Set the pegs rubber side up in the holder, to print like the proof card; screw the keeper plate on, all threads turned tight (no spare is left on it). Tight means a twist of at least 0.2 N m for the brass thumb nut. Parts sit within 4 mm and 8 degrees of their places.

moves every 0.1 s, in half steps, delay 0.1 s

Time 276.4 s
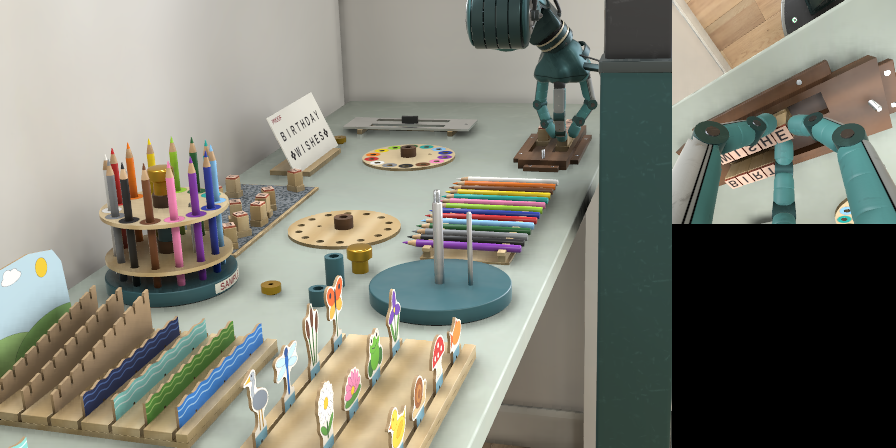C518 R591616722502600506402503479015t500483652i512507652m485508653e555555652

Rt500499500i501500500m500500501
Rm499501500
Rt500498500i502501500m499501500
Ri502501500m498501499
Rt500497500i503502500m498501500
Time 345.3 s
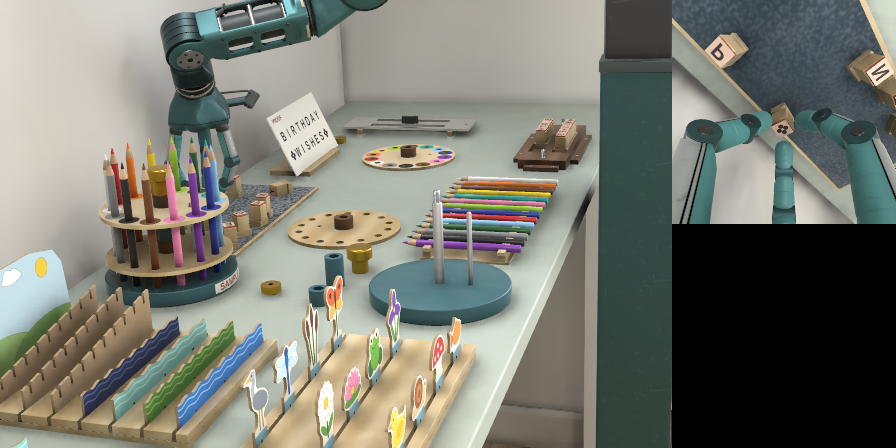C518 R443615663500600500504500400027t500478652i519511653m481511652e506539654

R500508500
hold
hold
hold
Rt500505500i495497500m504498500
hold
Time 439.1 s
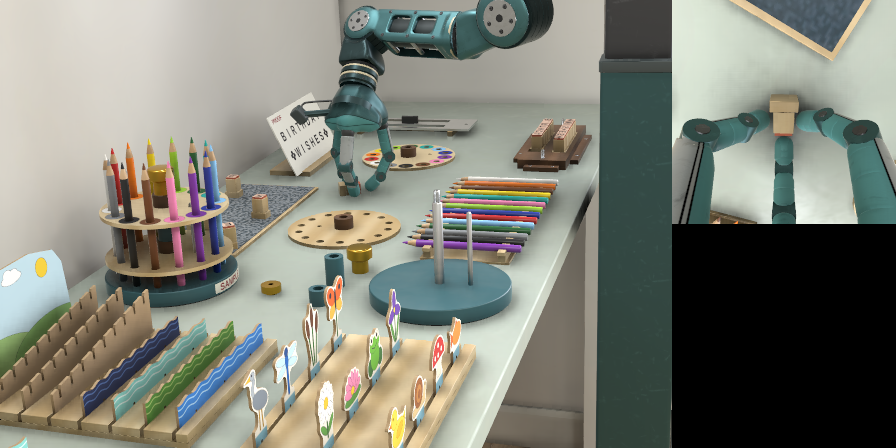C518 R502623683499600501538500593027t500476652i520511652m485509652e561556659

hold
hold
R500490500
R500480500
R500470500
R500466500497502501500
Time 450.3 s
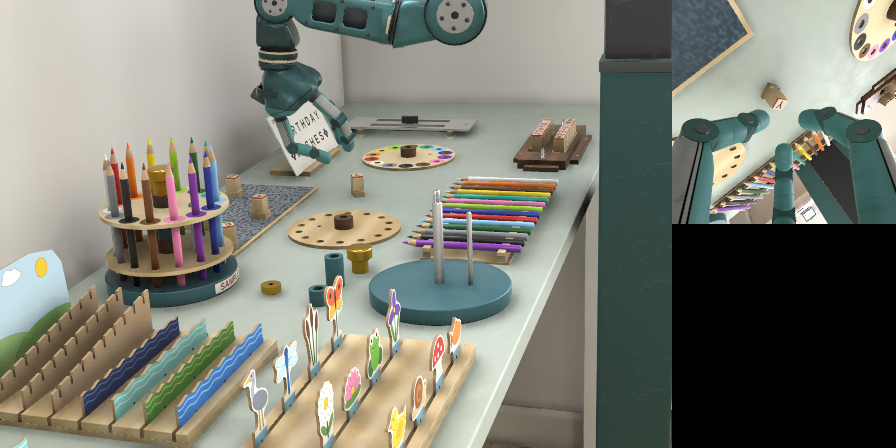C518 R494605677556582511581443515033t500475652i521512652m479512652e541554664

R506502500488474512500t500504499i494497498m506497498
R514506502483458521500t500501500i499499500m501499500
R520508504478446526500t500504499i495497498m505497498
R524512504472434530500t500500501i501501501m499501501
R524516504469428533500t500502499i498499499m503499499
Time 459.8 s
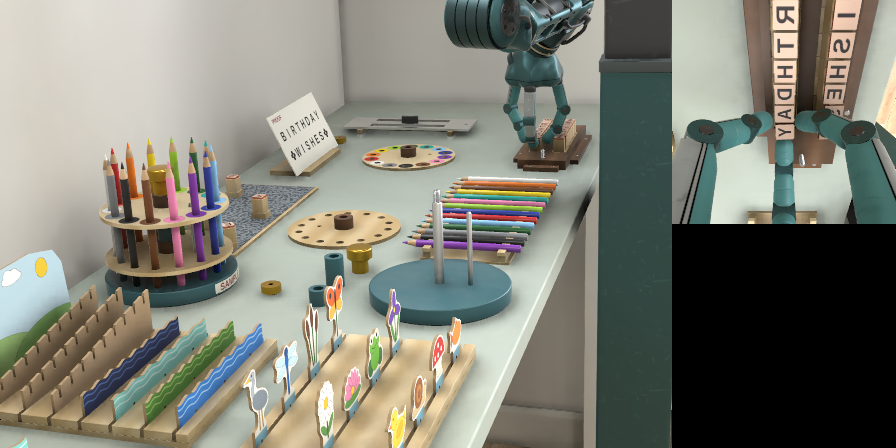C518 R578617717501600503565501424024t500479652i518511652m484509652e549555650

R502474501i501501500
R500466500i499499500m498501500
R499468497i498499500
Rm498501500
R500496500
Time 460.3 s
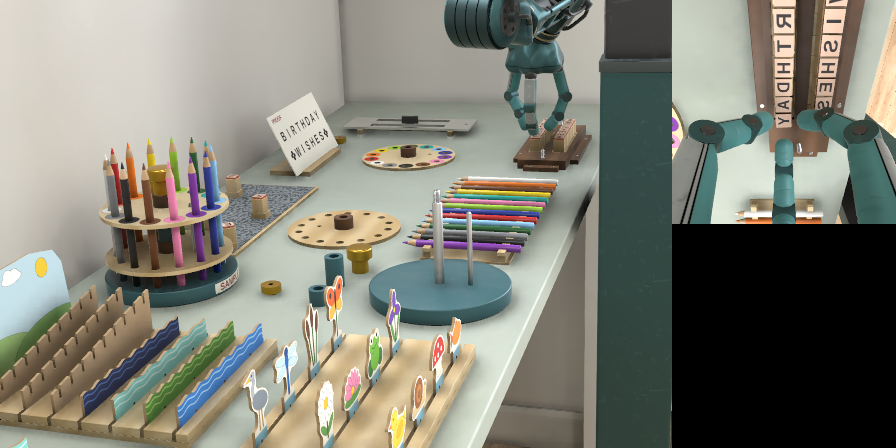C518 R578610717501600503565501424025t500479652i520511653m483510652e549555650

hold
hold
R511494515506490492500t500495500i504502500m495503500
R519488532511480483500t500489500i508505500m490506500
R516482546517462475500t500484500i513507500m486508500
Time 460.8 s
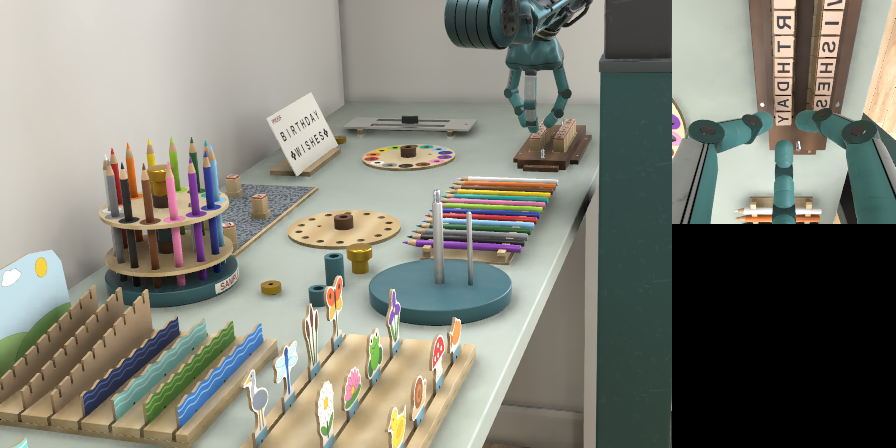C518 R579609718503600504567501426027t500479653i519511653m482511652e549555650

R499478549521446470500t500482500i515509500m484509500
R476476542523428466500t500482500i517510500m484509500
R455478531522418468500t500482500i517510500m483510500
R449482524521414470500t500482500i517510500m483510500
R452484521519412469500t500482500i517510500m483510500
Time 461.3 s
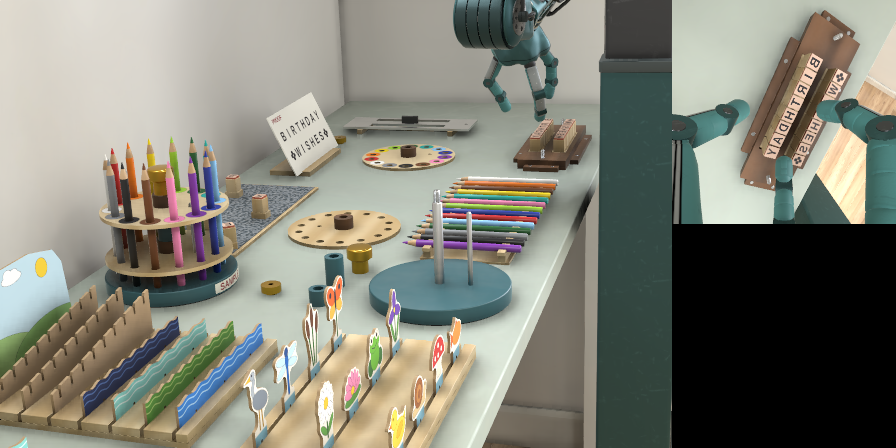C518 R577604730520594529594490468076t500453653i540523653m461523653e551555649

R458488524516412468500t500484500i515508500m485508500
R461490527514412467500
R465492531510412470500
R466492534507412468500
R468492534503412467500
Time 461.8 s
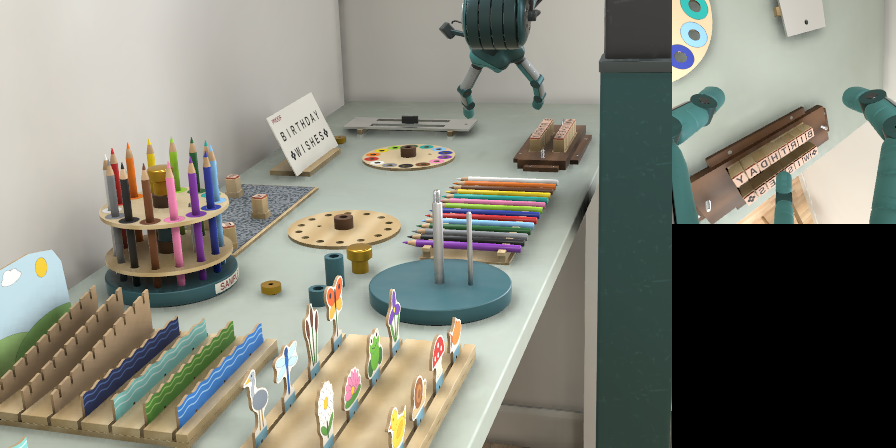C518 R566600737511583555583462540119t500432653i559534653m441534653e554555650

R469494537503412467500
R468496541506412466500
R466496544510412465500
R466498544510414465500
R466498546506414464500
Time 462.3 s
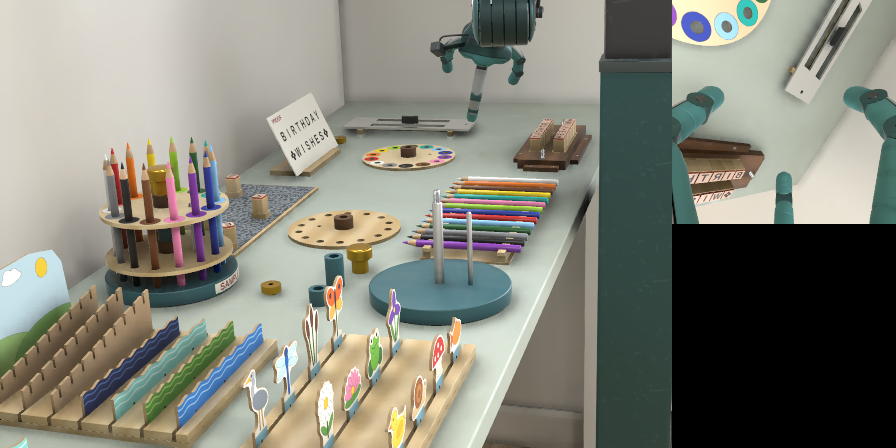C518 R557599747490579560517442579120t500432653i559534653m441534653e558556662

R465500548502412464500
R464500550499412465500
R464502550503412467500
R464504550510412470500
R467506549517412470500
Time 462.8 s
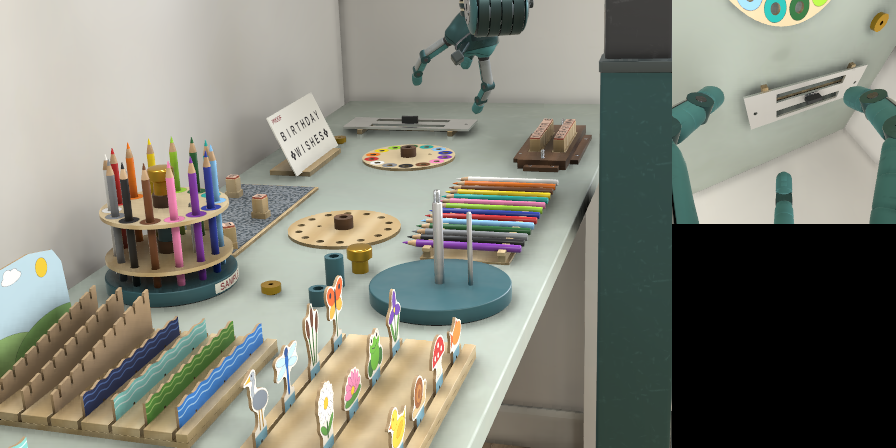C518 R547599760472584547440446559120t500432653i559534653m441534653e557554678

R467508549519412471500
R466508551517412470500
R464510554512412470500
R461512557509412469500
R461514557508412466500
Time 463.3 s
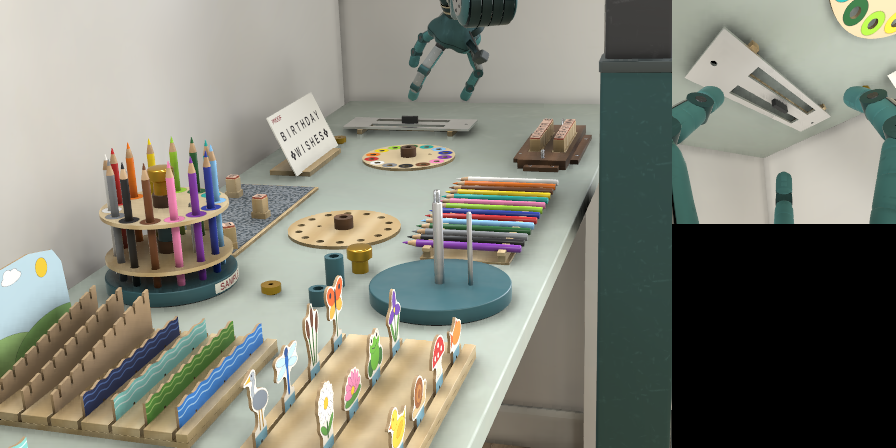C518 R539601771463587533408462495120t500431653i559534653m441534653e554552688

R460514550506412464500
R462514540505416463500
R467516523501424461500
R474518506498434462500
R484520491497446466500
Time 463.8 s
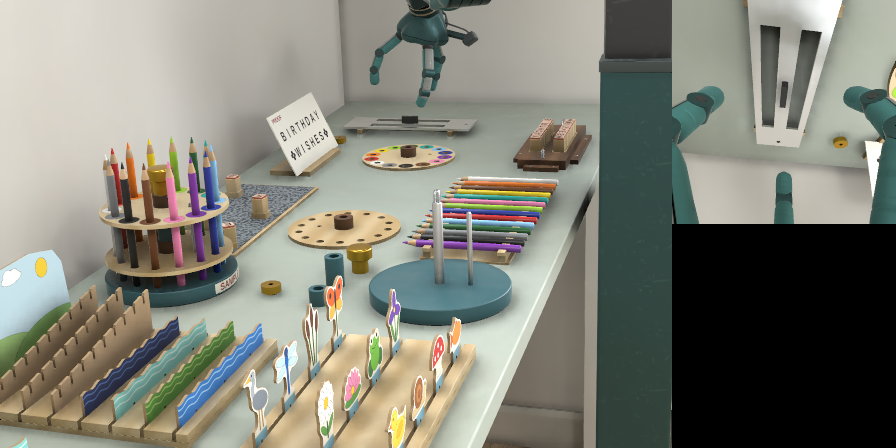C518 R528606784477597509437492423120t500431653i559534653m441534653e547546701

R492520484494460472500
R499516482494472478500
R503512488495482485500
R503518493
R501526498
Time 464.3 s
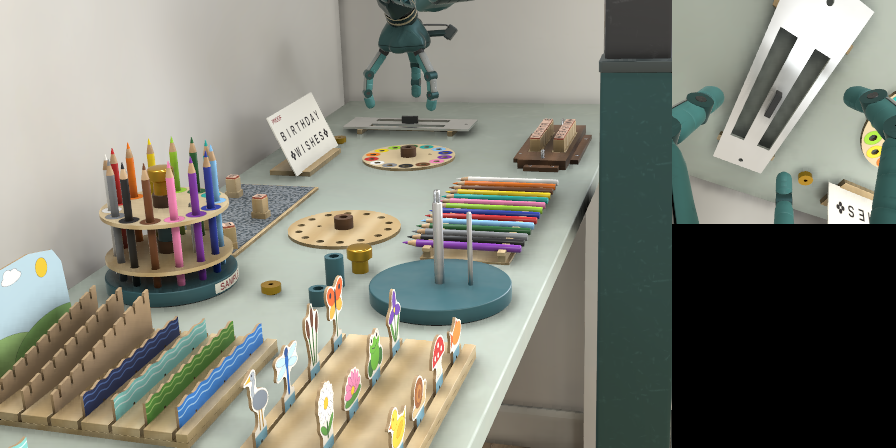C518 R527610781499600500466500406120t500431653i559534653m441534653e543545702

R500526500
R500522500
hold
R500504500
hold
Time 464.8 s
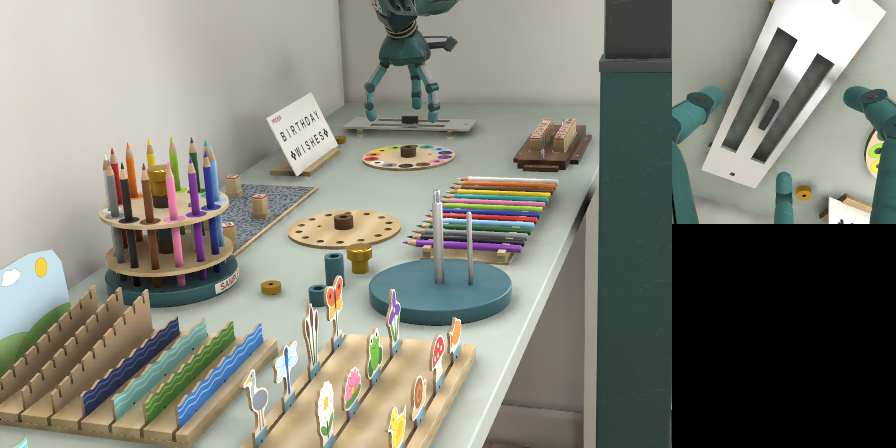C518 R527616780500600500466500406120t500431653i559534653m441534653e543544703

hold
R500518500500498500500
R500532500
R500534500
R499524502
R500514500
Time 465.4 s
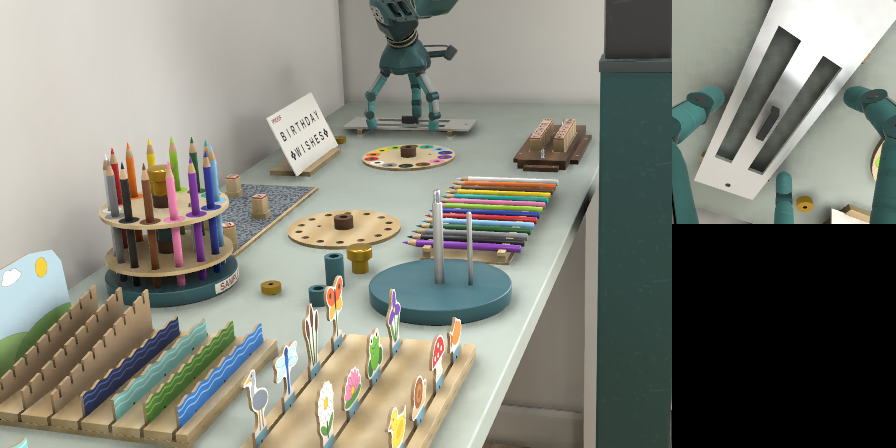C518 R527621780500600500467500406120t500431653i559534653m441534653e542543705

hold
hold
hold
Rt500504500i499499500m501499500
Rt500506500i497498500m503498500
hold
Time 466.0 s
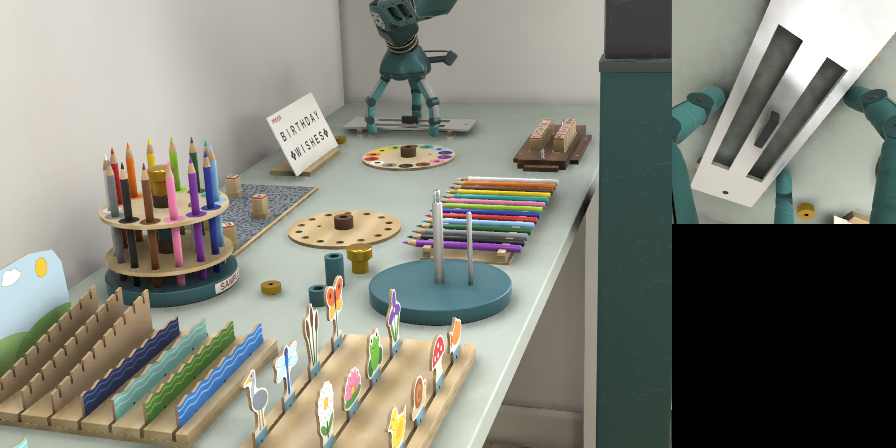C518 R527623780500600500467500406118t500433653i559534653m441534653e542543705

Ri497498500m504498500
Rt500497500i497498500m504498500
Ri497498500
Ri497498500m504498500
Ri496498500m504498500
Rm504498500
Ri496498500m504498500
Ri496498500m499500500
Ri496498500
Ri496498500
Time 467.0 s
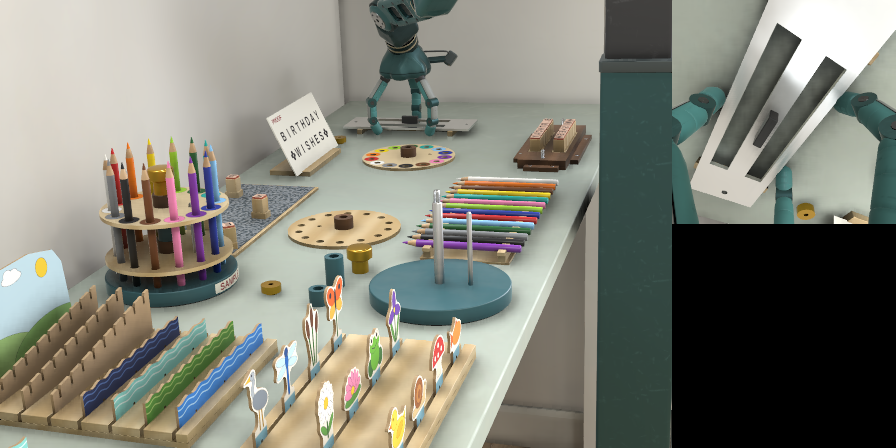C518 R527623780500600500467500406106t500433653i550529653m449529653e542543705

Ri496498500
Ri496498500
Rt500508500m504498500
Rt500511500i493496500m508495500
hold
Rt500510500i491495499m507496500
hold
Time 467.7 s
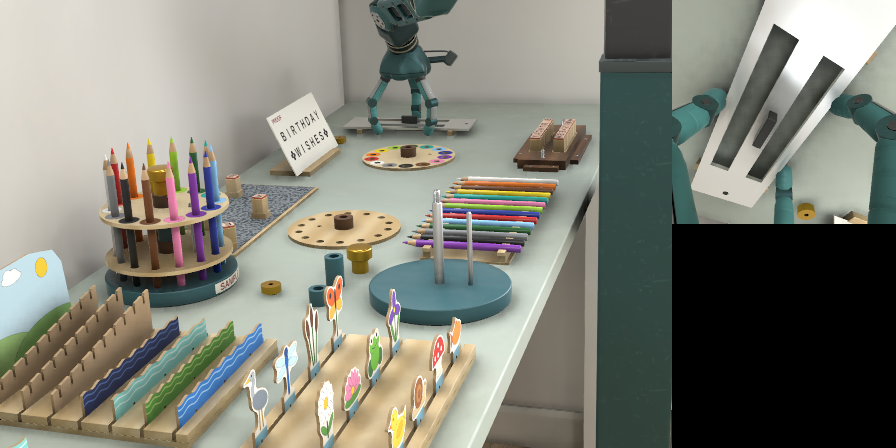C518 R527623780500600500467500406099t500435652i546526652m451528653e542543705

hold
Ri493496499
hold
R500496500
R500486500
R500470500
R500456500
R501448498
R508462492500506500500
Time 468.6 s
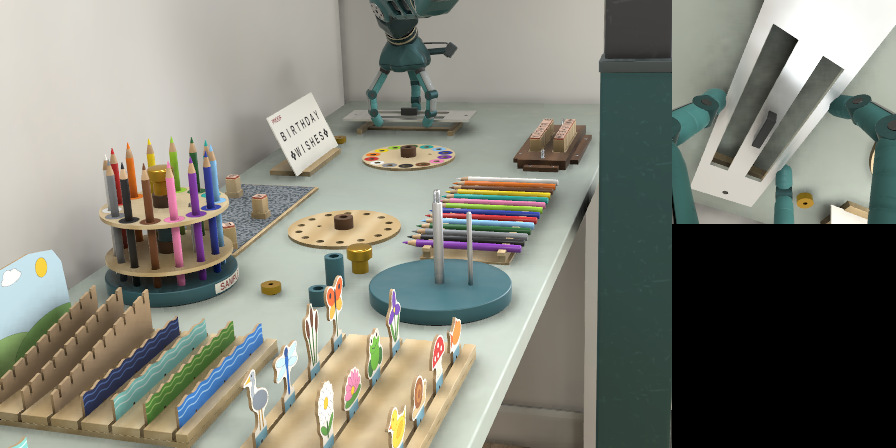C518 R527617781500600500467500406099t500435652i546526652m452528653e543544703

R517480485500514500500
R530492476500522500500
R540494467500530500500
R553494455500542500500
R564494446500550500500
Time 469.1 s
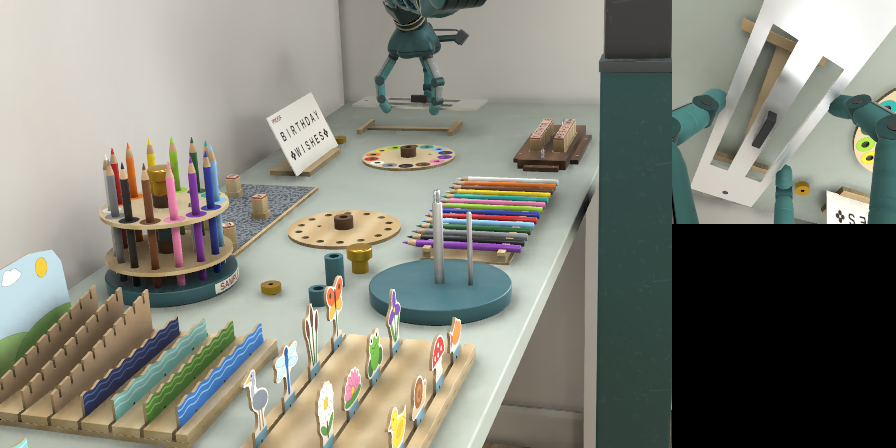C518 R533612776500600500453500411099t500435652i546526652m452528653e546547698

R570494440498556499500i494495500m506498500
R574494438499558497500
R574496436499560497500i494495500m506498500
R575498434500560500500i494495500m505498500
R574498436500560500500i494495499m505498499
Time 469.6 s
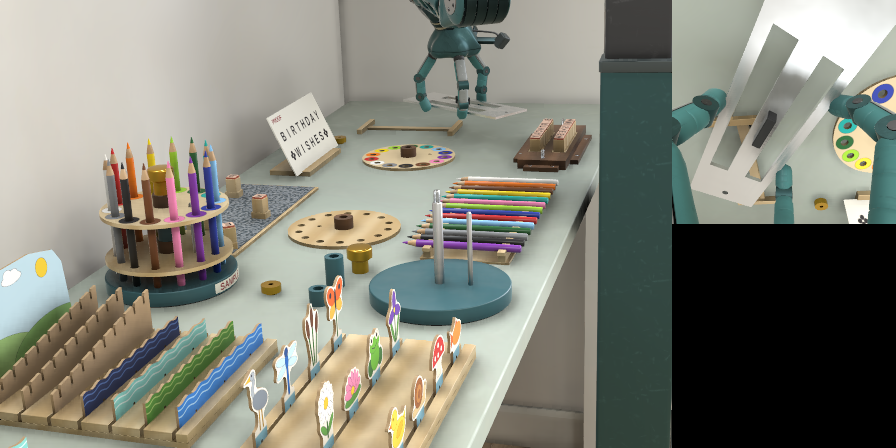C518 R549611762500600500420500440099t500435652i546526652m452528653e552552686

R576498436498560499500i494495499m505498499
R576498436498560499500i494495499m505498499
R574500436498558499500i494495500m505498500
R568500442498554499500i494495499m505499500
R560500449498548499500i494495499m505499500
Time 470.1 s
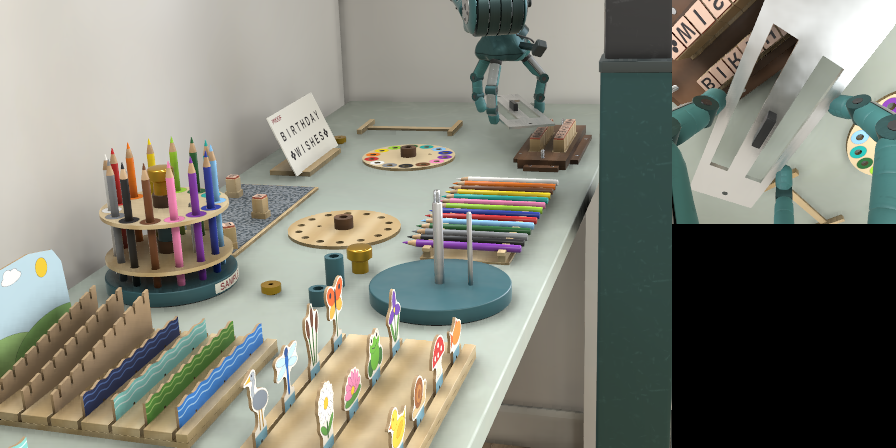C518 R570610744499600501400499496099t500435652i546526652m452528652e557555677

R551502456499540497500i494495499m505499500
R540502467499532497500i494495500m505499500
R527504477498522499500i494495500m505499500
R518506484500514500500i494495500m505499500
R508514490i494494499m505499500
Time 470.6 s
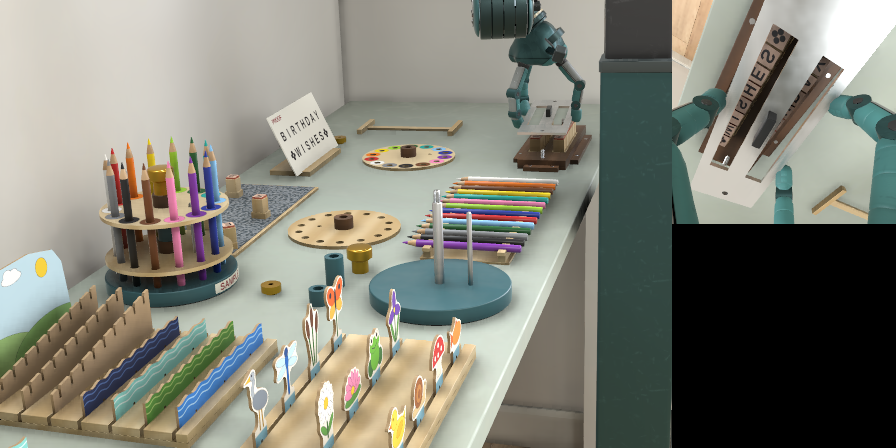C518 R583611733500600500404500530099t500435652i546526652m452528652e559555673

R503520499i494494499m505499500
R500516500498500499500i494494499m505499500
Ri495495500m505499500
Ri495495500m505499500
Ri495495500m505499500
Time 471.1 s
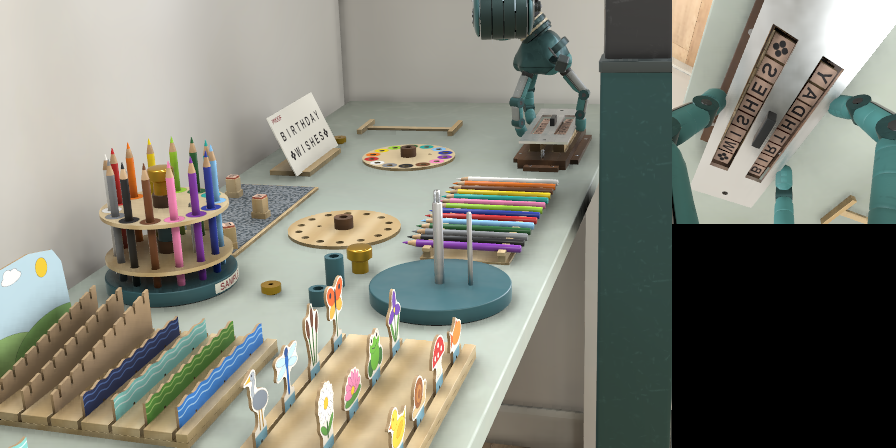C518 R584614732500600500405500532099t500435652i546526652m452528652e559555672

Ri494494499m505499500
R499500502501504498500i494494499m505499500
R499500502500506496500i494494499m505499500
R499504502500504496500i495494500m505499500
R498510499i495494500m505499500
R498512499i495494500m505499500
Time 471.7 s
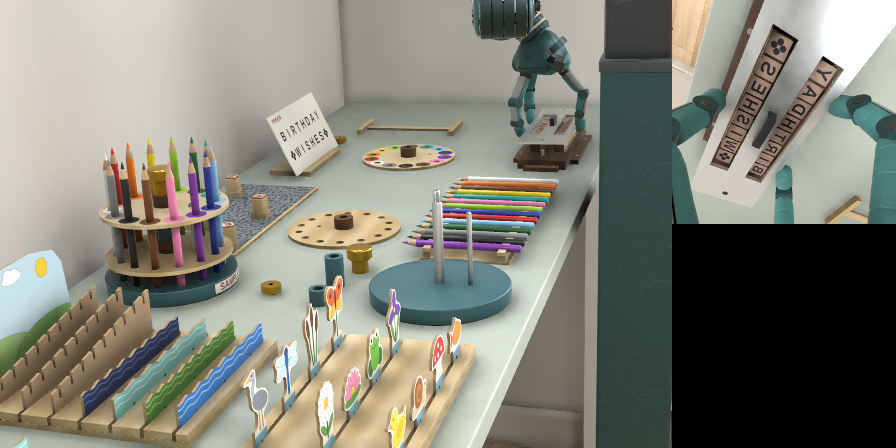C518 R584615733502600500406502535099t500435652i546526652m452528652e559555673

R501510498i494494499m505500500
R500510500i494494499m505500500
R500512500i494494499m505500500
R500512500i495494500m505500500
R500510500i495494500m505500500
